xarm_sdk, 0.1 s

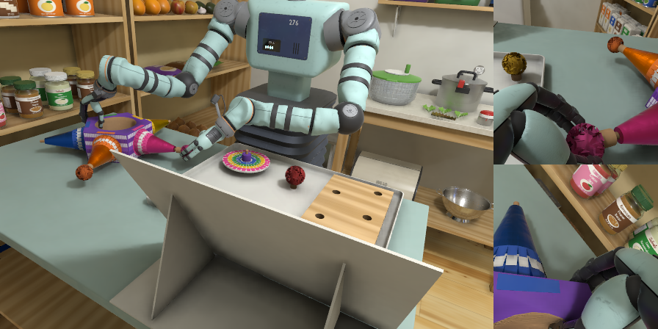R 533 -416 78, 0 0 -100, 14 -99 0, 36, tips 12 14 104, 18 62 105, 3 63 105. L 466 -94 53, 6 -77 -64, -96 -21 17, 35, tips 12 -15 104, 17 -62 106, 3 -63 106. Base. Camera 1159 483 470, -78 -43 -45, -50 86 6
right.set_servo_cartesian([532.9, -416.3, 77.5, -180.0, -0.2, 7.8])
right.set_gripper_position(378)
right.move_thumb(12.4, 14.2, 104.1)
right.move_index(18.3, 62.2, 105.0)
right.move_middle(3.1, 63.2, 104.9)
left.set_servo_cartesian([466.0, -94.2, 53.1, 164.8, -48.7, -65.9])
left.set_gripper_position(370)
left.move_thumb(12.5, -14.8, 104.3)
left.move_index(17.5, -62.2, 105.6)
left.move_middle(3.2, -62.9, 105.6)
base.move(0.0, 0.0, 0.0)

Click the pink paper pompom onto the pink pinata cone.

right.set_servo_cartesian([533.0, -416.5, 76.9, -179.9, -0.1, 7.7])
right.set_gripper_position(223)
right.move_thumb(16.5, 23.2, 103.2)
right.move_index(17.4, 56.1, 104.1)
right.move_middle(3.2, 60.2, 104.2)
left.set_servo_cartesian([466.4, -96.4, 52.9, 164.8, -48.7, -65.9])
left.set_gripper_position(213)
left.move_thumb(12.5, -22.2, 103.4)
left.move_index(17.4, -57.4, 104.9)
left.move_middle(3.3, -60.2, 105.1)
